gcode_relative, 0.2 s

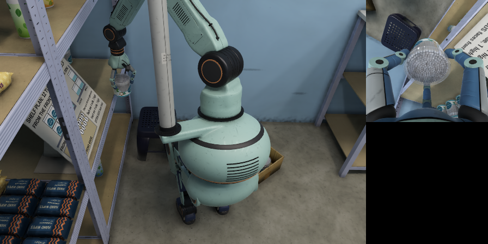R 408 304 584, 0 1 -100, 20 98 1, 80, tips 0 -47 147, 42 24 147, -42 24 147. Base. Camera -818 392 1393, 71 -23 -66, -29 -96 2

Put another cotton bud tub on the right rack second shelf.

G91 G1 X28.9 Y34.7 Z-3.6 A-0.1 B-0.4 C2.4 S65.7
